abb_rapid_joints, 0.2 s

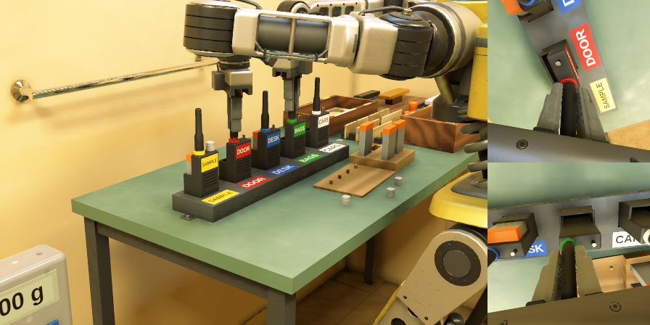R joints 94 16 -91 89 -86 90 -116, 439 -13 963, -1 0 -100, 18 -98 0, 17. L joints 100 50 -100 109 -85 86 116, 423 205 958, 0 0 -100, -84 54 0, 17. Torso joints 400. Base. Camera -425 1123 1276, 63 -71 -31, -75 -67 0
T_ROB_R: MoveAbsJ [93.6,15.6,-91.5,89.4,-86.1,89.9,-116.4], vmax, fine, tool0;
T_ROB_R: g_MoveTo 16.5;
T_ROB_L: MoveAbsJ [99.7,50.0,-99.6,108.7,-85.0,85.9,115.6], vmax, fine, tool0;
T_ROB_L: g_MoveTo 16.5;
Set_torso [400.3];
Set_base [0.0,0.0,0.0];

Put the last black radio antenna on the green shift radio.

T_ROB_R: MoveAbsJ [94.2,15.8,-91.7,89.5,-85.4,89.6,-87.0], vmax, fine, tool0;
T_ROB_R: g_MoveTo 0.1;
T_ROB_L: MoveAbsJ [100.6,50.2,-100.4,108.8,-84.4,85.5,85.9], vmax, fine, tool0;
T_ROB_L: g_MoveTo 0.4;
Set_torso [395.5];
